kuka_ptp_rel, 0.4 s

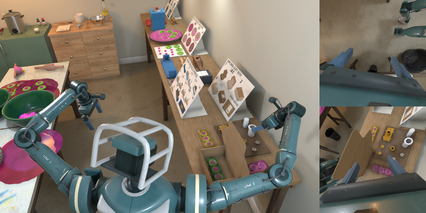R joints 103 73 -74 57 -66 100 -54, 482 -520 305, 36 50 -78, 75 -65 -7, 80. L joints 145 55 -117 94 -57 98 -58, 429 295 357, 11 -13 -99, -99 6 -12, 110. Torso joints 334. Base. Camera -500 -193 1156, 79 13 -60, 12 -99 -6

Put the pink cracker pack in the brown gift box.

R: PTP_REL {A1 -8.44, A2 -2.42, A3 -4.29, A4 -0.17, A5 -10.09, A6 0.18, A7 -35.08}
